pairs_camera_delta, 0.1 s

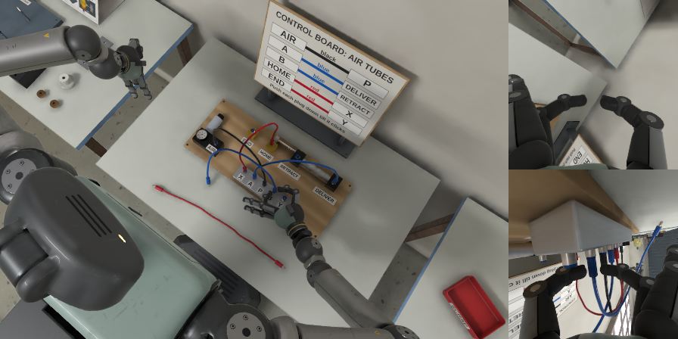R 64 65 1145, -39 -71 58, -92 37 -17, 18, tips 0 -18 129, 23 102 130, 0 17 131, -23 101 131. L -345 -327 1091, 8 -29 95, 3 -95 -30, 18, tips 0 19 129, 23 -100 131, 0 -16 130, -23 -102 129. Base. Camera 1182, -1 -30 -95

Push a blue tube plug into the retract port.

R: position x=+4 y=+7 z=-3 grip=+1 thumb thumb_x=+0 thumb_y=+0 thumb_z=+0 index index_x=+0 index_y=+0 index_z=+0 middle middle_x=+0 middle_y=+0 middle_z=+0 ring ring_x=+0 ring_y=+2 ring_z=-2 | L: position x=+3 y=+6 z=+1 grip=+1 thumb thumb_x=+0 thumb_y=+0 thumb_z=-1 index index_x=+0 index_y=-3 index_z=-3 middle middle_x=+0 middle_y=-1 middle_z=+0 ring ring_x=+0 ring_y=+0 ring_z=+0 | base forward=+0 left=+0 turn_left=+0.0
